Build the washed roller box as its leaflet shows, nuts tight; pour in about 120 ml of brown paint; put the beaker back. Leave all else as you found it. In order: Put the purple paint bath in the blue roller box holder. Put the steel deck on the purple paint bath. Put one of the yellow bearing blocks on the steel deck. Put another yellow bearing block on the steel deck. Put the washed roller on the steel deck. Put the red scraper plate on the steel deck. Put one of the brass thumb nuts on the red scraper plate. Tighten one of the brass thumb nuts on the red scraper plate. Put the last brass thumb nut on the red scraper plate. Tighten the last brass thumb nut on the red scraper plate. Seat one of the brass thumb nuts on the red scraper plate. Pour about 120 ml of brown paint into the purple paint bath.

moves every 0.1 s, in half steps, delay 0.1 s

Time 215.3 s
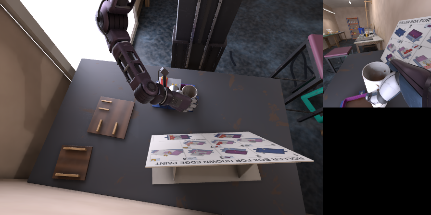C565 R526642329542572556580501440047t513510605i518568605m503570606r489569602l477565592e459590372

hold
hold
hold
hold
hold
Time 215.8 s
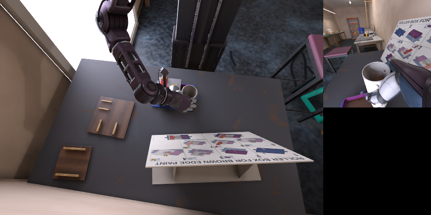C565 R526642329542572556580501440047t513510605i518568605m503570606r489569602l477565592e459590372

hold
hold
R515498503500502500500
R533496506500504500500
R558492515500508500500
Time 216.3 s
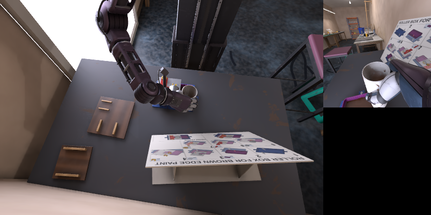C565 R526642329542572555579501439047t513510605i518568605m503570606r489569602l477565592e459590373

R575490520500510500500
R584488522500512500500
R587490522500512500500
R590492523499512498500
R591494524499512498500
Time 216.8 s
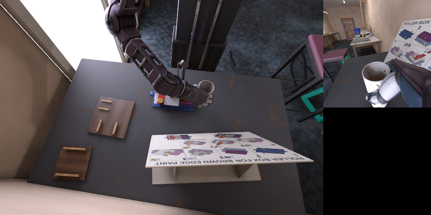C565 R544640334546572552574501433047t513510605i518568605m503570606r489569602l477565592e466594376

R590496523499514498500
R590500523500514500500
R590502523500512500500t501512499
R590506523500512500500
R590510523500512500500
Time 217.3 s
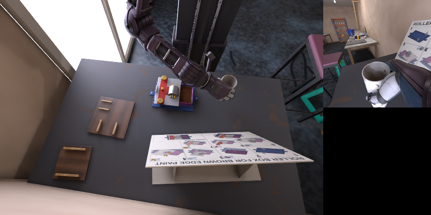C565 R564640339552572547567500426047t513510605i518568605m503570606r489569602l477565592e481599382

R590512523498512501500
R587518522498512501500
R586522521500512500500
R575528520500512500500
R564530515499510498500
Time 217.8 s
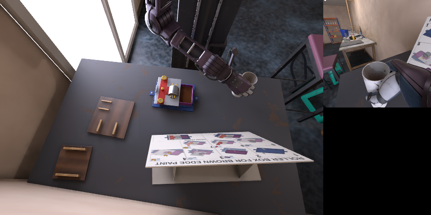C565 R588644345556572541559500419046t514510605i518568605m503570606r489569602l477565592e500601389

R546528512
R531522506500504500500
R518516503
R511510501
hold
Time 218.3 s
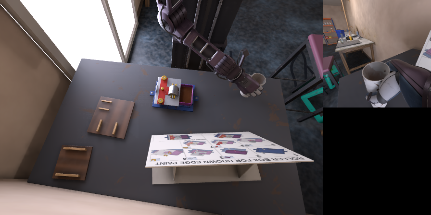C565 R598649348559572538555499416047t514510605i518568605m503570606r489569602l477565592e510601390

hold
hold
hold
hold
hold
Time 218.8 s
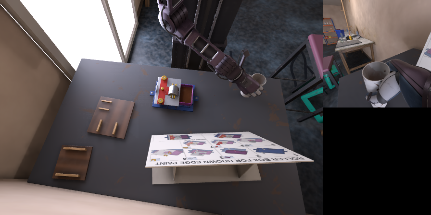C565 R599650348559572538554499416047t514510605i518568605m503570606r489569602l477565592e510601390

hold
hold
hold
hold
hold
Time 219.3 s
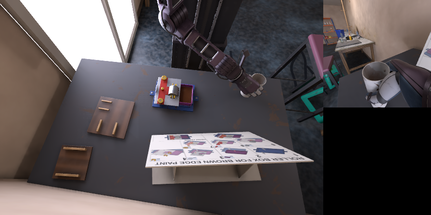C565 R599650348559572538554500416047t514510605i518568605m503570606r489569602l477565592e510601390

hold
hold
R500508500
R499518498497502500500t499512499
R499522498
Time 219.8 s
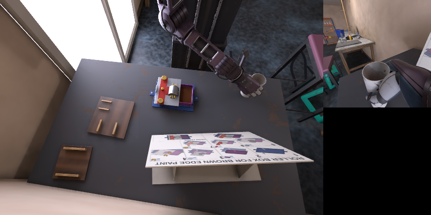C565 R599651348559572538554500416047t514510605i518568605m503570606r489569602l477565592e510601390

R499520498
R500514500
R500512500
hold
hold
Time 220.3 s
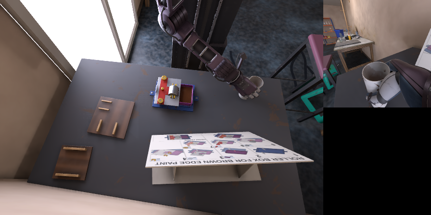C565 R599655348559572536554498416047t513510605i518568605m503570606r489569602l477565592e510601388

hold
hold
Rt500513498
Rr500498500
R502502499t500509499i500496500m500496499r500499500
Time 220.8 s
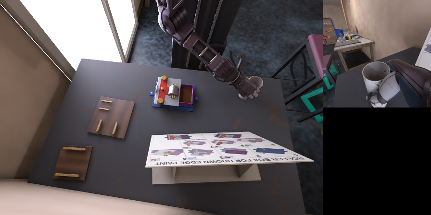C565 R599655348559572536554498416046t513510605i518568605m503570605r489569602l477565592e510601388

Rt500502500i500499500m500499500
Rt500498500i500501500m500501500r500501500l500501500
Rt500497500i500503500m500504500r500504500l500504500
Rt499494500i500506500m500506500r500506500l500507500
Rt499483499i500517500m500517500r500516500l500519495
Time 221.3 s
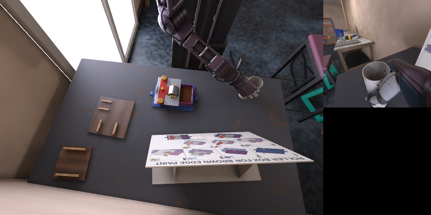C565 R599655348559572536554498416050t514508604i518570605m503572605r489570602l477567592e510601388

Ri499513501m500513500r500513500
Rt500490500i499508500r500510500
Rt500497500i500502499r500504500l500504498
hold
R497498497
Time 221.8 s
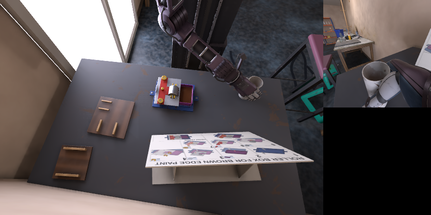C565 R599655348559572536554498416081t513492604i517585606m503587606r489586602l477585587e510601388

R488494492i500503499
R476488483
R464480478
R457472473
R456466471
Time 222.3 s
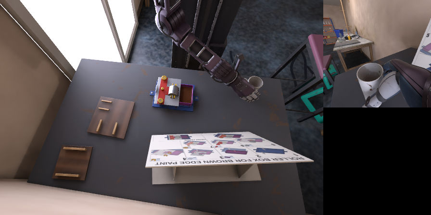C565 R595653345559572536554498416081t513492604i518584606m503587605r489587602l477586587e507601387

R460460473
R469452481
R479444486
R490436490
R496434495
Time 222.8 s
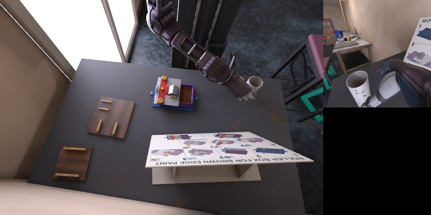C565 R586642340559572536554498416081t513492604i518584606m503587605r489587602l477586587e499602388

R499444498
R502460499
R502480499
hold
hold
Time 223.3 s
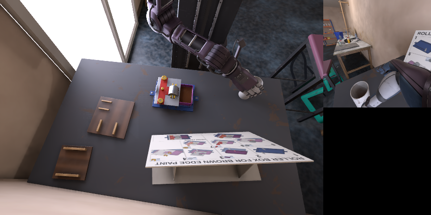C565 R585630339559572536554498416081t513492604i518584606m503587605r489587602l477586587e499601390

hold
hold
hold
hold
hold
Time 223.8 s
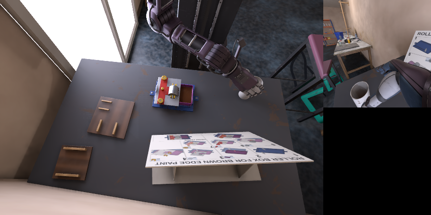C565 R585630339559572536554498416081t513492604i518584606m503587605r489587602l477586587e499601390

hold
hold
hold
hold
hold
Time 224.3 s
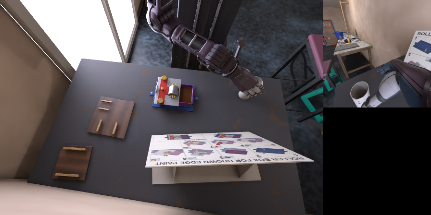C565 R585630339559572536554498416081t513492604i518584606m503587605r489587602l477586587e499601390

hold
hold
hold
hold
hold
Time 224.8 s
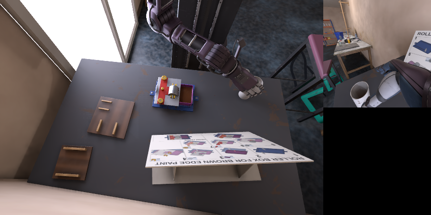C565 R585630339559572536554498416081t513492604i518584606m503587605r489587602l477586587e499601390

done
